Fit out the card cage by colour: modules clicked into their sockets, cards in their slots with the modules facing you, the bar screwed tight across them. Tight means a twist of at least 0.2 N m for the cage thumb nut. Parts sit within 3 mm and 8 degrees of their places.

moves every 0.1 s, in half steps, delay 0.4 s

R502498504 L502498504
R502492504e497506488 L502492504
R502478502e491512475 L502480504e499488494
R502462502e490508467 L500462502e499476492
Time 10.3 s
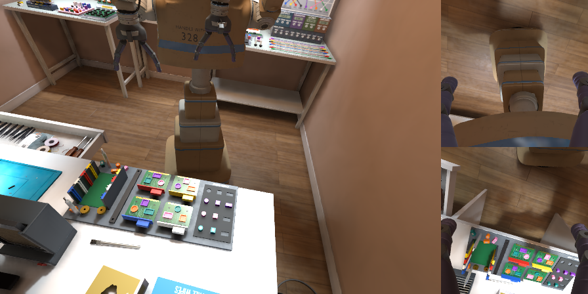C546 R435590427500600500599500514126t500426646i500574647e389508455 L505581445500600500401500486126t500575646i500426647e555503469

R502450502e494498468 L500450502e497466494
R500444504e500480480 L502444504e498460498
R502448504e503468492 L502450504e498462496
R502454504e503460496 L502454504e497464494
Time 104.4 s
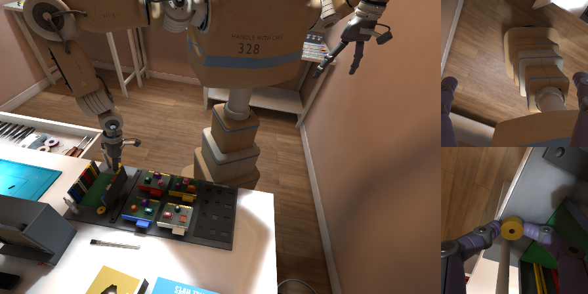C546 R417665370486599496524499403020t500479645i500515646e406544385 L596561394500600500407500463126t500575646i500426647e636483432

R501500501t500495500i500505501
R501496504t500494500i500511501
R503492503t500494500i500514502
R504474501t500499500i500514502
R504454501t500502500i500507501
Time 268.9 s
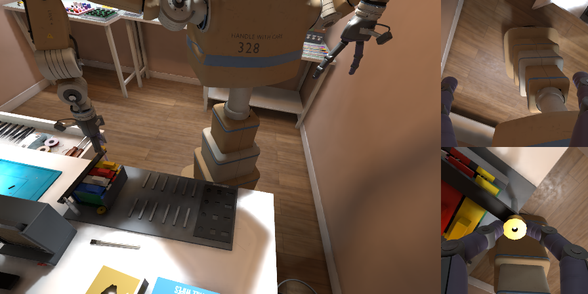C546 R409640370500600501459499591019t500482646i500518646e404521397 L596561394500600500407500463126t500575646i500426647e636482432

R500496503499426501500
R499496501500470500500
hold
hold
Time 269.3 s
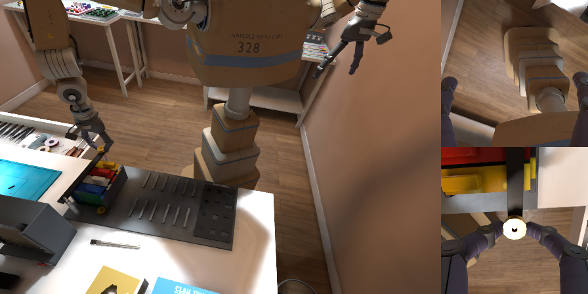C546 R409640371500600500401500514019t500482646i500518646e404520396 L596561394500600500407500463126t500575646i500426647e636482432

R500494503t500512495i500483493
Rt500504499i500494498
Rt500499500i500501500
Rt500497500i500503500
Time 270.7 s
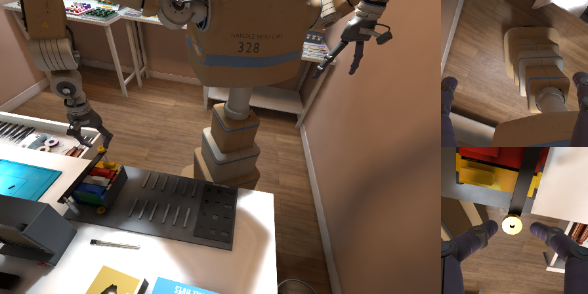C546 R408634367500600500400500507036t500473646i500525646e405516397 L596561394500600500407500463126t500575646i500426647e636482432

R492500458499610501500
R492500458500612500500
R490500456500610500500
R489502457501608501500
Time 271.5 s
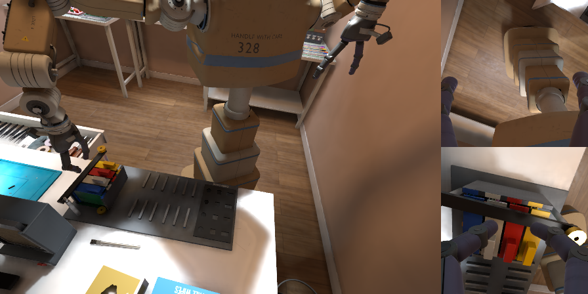C546 R403635348500600500508500600036t500473646i500526646e405529391 L596561393500600500407500463126t500575646i500426647e637482432

R490500456500612500500
R490500456501610501500
R490500459500604503500
R493500465499590501500
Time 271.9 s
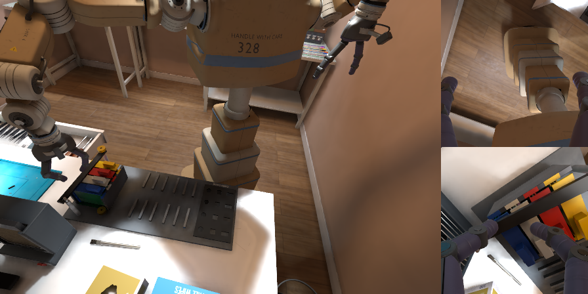C546 R401636338500600500576500565036t500473646i500526646e406536385 L596561394500600500407500463126t500575646i500426647e637482432

R497498480499558501500
hold
hold
hold
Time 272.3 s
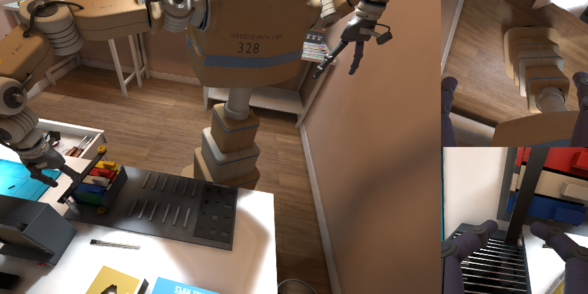C546 R398637329500600500600500494036t500473646i500526646e411545377 L596561393500600500407500463126t500575646i500426647e637482432

R500498503500500500500
hold
R503504503500498500500t500502500i500498500
R508516503500496500500t500507498i500490498
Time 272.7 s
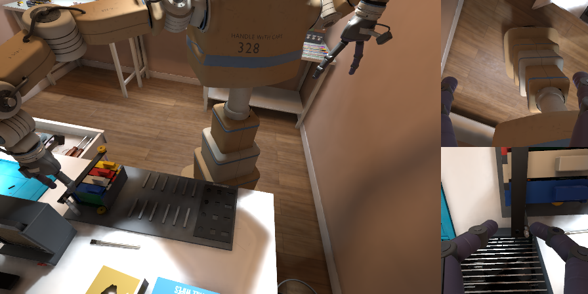C546 R398637327500600500597500477036t500473646i500526646e413547374 L596561394500600500407500463126t500575646i500426647e637482432

R508526503500496500500t500503499i500497499
R506528503t500508498i500489497
R504522504t500501500i500499500
R503512503t500506499i500490498
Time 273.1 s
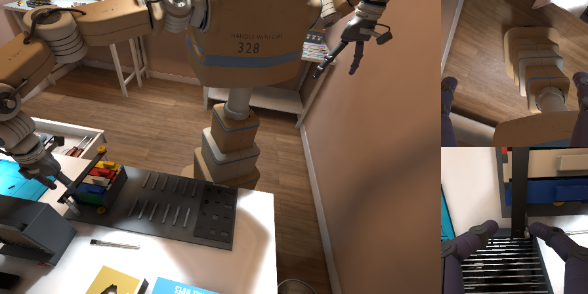C546 R398638327500600500597500477034t500474646i500525646e413548374 L596561393500600500407500463126t500575646i500426647e637482432

R503506503t500497501i500505502
hold
Rt500496502i500508503
Ri500503501
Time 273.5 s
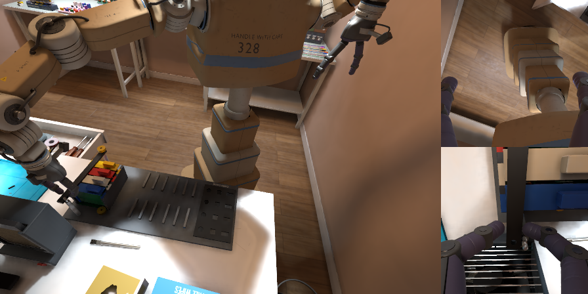C546 R399644327500600501598500479020t500480644i500517644e415551372 L596561393500600500407500463126t500575646i500426647e637482432

hold
hold
hold
R503494506
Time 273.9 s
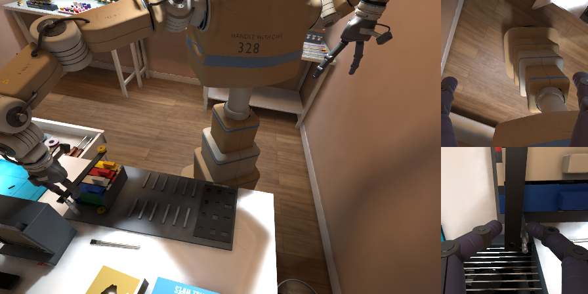C546 R399645327500600501598500479026t500478646i500521646e415552372 L596561394500600500407500463126t500575646i500426647e637482432

hold
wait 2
Rt500506500i500495500
hold
R501496504t500506500i500495500
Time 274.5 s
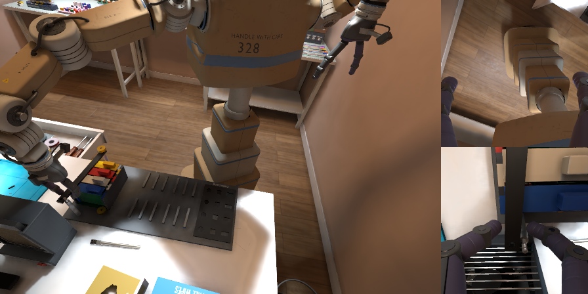C546 R399645327500600501598500479027t500477646i500521647e415551372 L596561393500600500407500463126t500575646i500426647e637482432

Rt500506500i500495500
Rt500506500i500495500
Rt500503499i500496499
Rt500507496i500489495
Rt500512494i500482492
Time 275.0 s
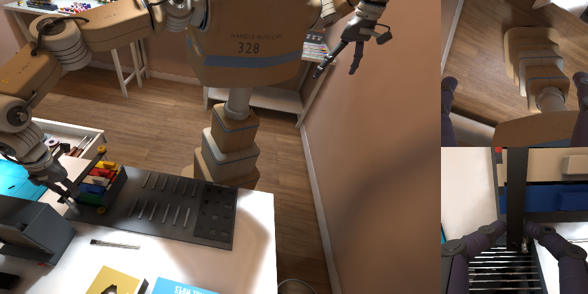C546 R399645327500600501598500479018t500483646i500517647e415551372 L596561393500600500407500463126t500575646i500426647e637482432

Rt500514494i500481491
Ri500481492
hold
R501494504497500500500
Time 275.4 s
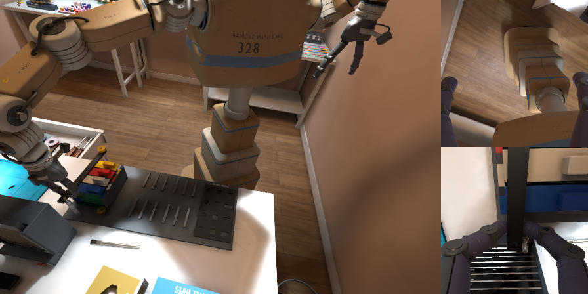C546 R399645327500600501598500479014t500485646i500515647e415551372 L596561394500600500407500463126t500575646i500426647e637482432

R500490506496500501500
R500484506491500503500
R500482506489500503500
R501478507489500503500
R504478507490500501500
R504480507490500501500
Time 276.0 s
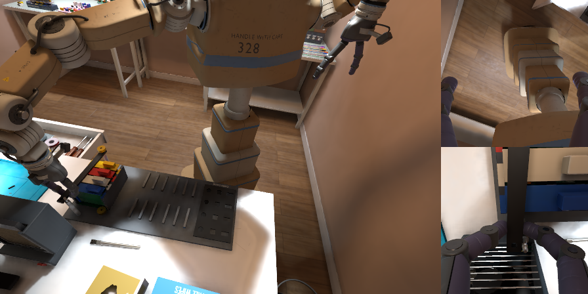C546 R399645327500600500598500479013t500486646i500515646e414550374 L596561393500600500407500463126t500575646i500426647e637482432

R503486506
hold
hold
hold
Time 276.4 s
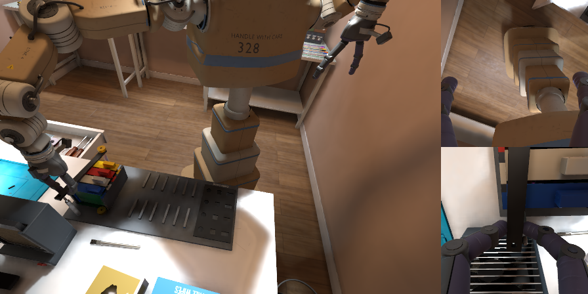C546 R399641327498600492598501479013t500486646i500515646e409544380 L596561394500600500407500463126t500575646i500426647e637482432

R507496501499496499500
R514496500499492499500
R516496502500490500500
R513496502500492500500
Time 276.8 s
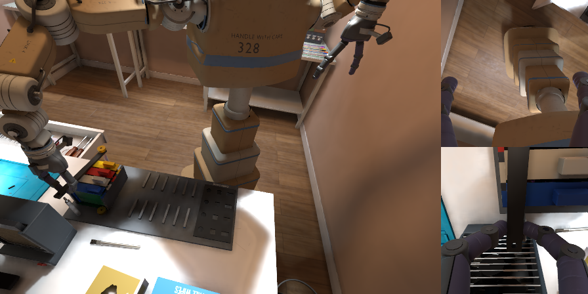C546 R399640327497599489598500479013t500486646i500515646e408541381 L596561393500600500407500463126t500575646i500426647e637482432

R507498501
R504498501500498500500
R503500503503500500500
R501500501
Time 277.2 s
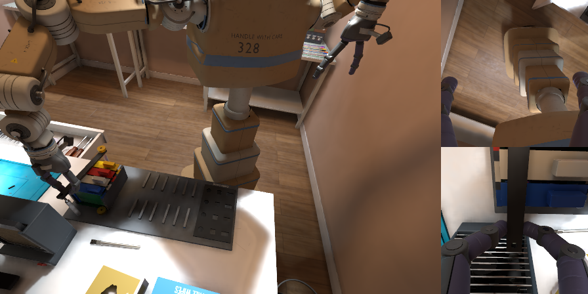C546 R401639327499599489599500484013t500486646i500515646e408541381 L596561394500600500407500463126t500575646i500426647e637482432

R501504501503500500500
R501506501506500500500
hold
hold
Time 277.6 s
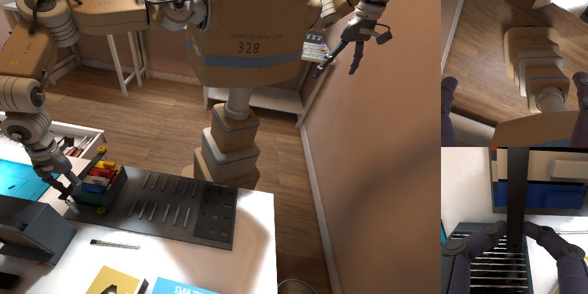C546 R402640327499600490599500485013t500486646i500515646e408542381 L596561394500600500407500463126t500575646i500426647e637482432

hold
R499502501503500500500
R499508501507500499500
R500512503508500500500
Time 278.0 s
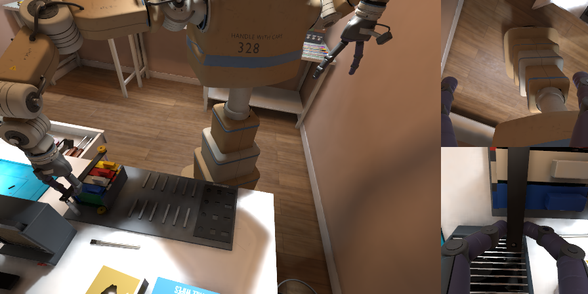C546 R402642327499600493599500485013t500486646i500515646e410545379 L596561393500600500407500463126t500575646i500426647e637482432

R501510501508500500500
R503506503506500500500
R503502503504500499500
hold
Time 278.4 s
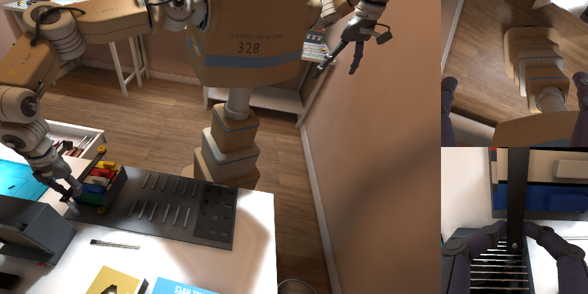C546 R402643326500600496599500485013t500486646i500515646e411547377 L596561394500600500407500463126t500575646i500426647e637482432

hold
hold
Rt500510496i500485494
R501494504t500503499i500495499
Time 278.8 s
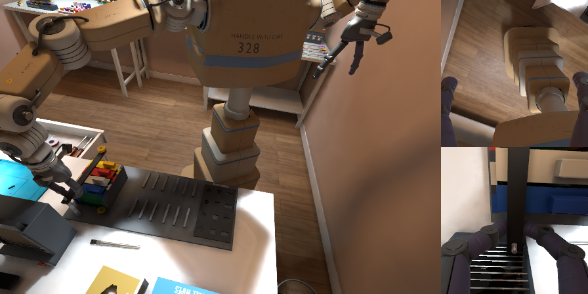C546 R402645326501600500599500485013t500486646i500515646e414551373 L596561394500600500407500463126t500575646i500426647e637482432

Rt500499500i500501500
Rt500497500i500503500
Rt500495500i500505500
R501494504t500490499i500510499
R501490504t500492500i500507500
R501484504i500504500
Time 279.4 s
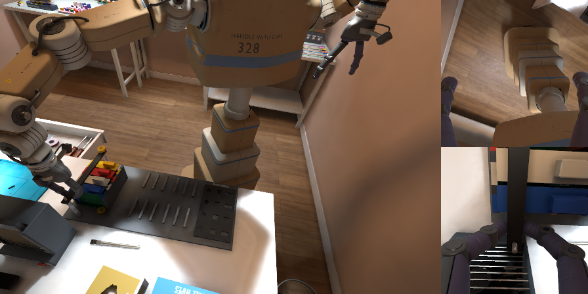C546 R402645326500600500599500485015t500485646i500516647e415551373 L596561393500600500407500463126t500575646i500426647e637482432

R503474503t500499500
R503462503500494500500
R508458503500464500500
R514460503500430500500
